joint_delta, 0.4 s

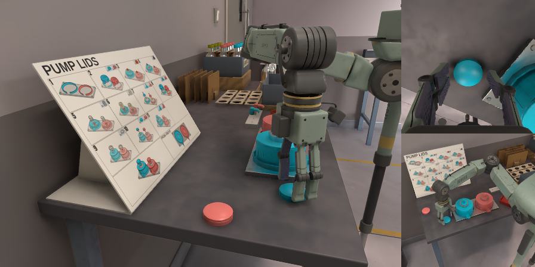R joints 14 104 -83 111 106 -91 83, 555 310 32, 0 0 -100, 25 -97 0, 65. Torso joints 570. Base. Camera 712 797 315, 4 -94 -35, -100 -3 -2

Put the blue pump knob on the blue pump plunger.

R499491489506488507503500 B500500500
